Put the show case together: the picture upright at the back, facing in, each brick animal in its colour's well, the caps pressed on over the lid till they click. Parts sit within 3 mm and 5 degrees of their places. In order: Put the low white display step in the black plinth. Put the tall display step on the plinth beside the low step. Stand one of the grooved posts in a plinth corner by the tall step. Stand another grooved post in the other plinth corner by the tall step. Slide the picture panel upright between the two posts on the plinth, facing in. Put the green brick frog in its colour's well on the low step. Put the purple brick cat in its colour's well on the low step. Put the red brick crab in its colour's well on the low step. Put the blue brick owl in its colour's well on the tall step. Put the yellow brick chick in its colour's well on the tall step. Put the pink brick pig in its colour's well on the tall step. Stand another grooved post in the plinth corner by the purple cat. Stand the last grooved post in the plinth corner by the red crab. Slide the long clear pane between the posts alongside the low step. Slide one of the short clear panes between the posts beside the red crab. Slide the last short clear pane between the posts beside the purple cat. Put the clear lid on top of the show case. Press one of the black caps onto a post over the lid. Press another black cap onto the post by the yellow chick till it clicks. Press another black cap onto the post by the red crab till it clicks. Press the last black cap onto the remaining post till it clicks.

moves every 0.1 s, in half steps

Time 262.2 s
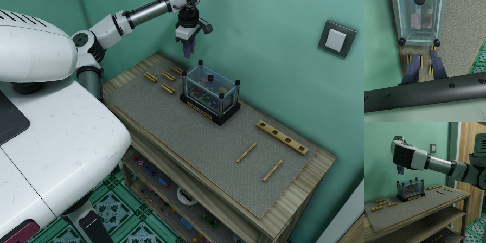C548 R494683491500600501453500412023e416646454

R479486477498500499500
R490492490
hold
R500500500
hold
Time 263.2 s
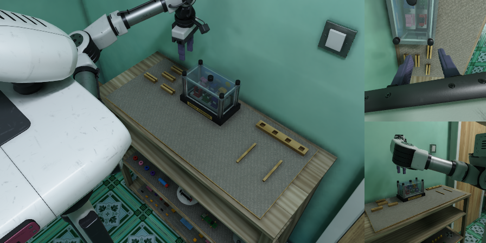C548 R491681488500600500453500412050e413646453

done
